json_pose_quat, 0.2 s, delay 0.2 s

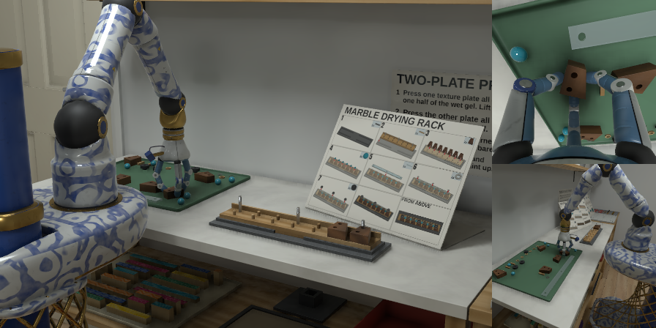R 484 99 23, -1 0 -100, 60 80 0, 36, tips 0 -25 146, 23 14 146, -22 13 146. Base. Camera -956 -1117 597, 80 54 -26, 56 -83 -1
{"arm": {"position": [0.484, 0.099, 0.023], "rotation": [0.003, -0.319, -0.948, -0.001], "gripper": 0.036, "thumb": [0.000, -0.025, 0.146], "index": [0.023, 0.014, 0.146], "middle": [-0.022, 0.013, 0.146]}, "base": [0.000, 0.000, 0.000]}

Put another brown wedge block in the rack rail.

{"arm": {"position": [0.484, 0.098, 0.049], "gripper": 0.019, "thumb": [0.000, -0.019, 0.144], "index": [0.014, 0.007, 0.142], "middle": [-0.016, 0.010, 0.144]}}
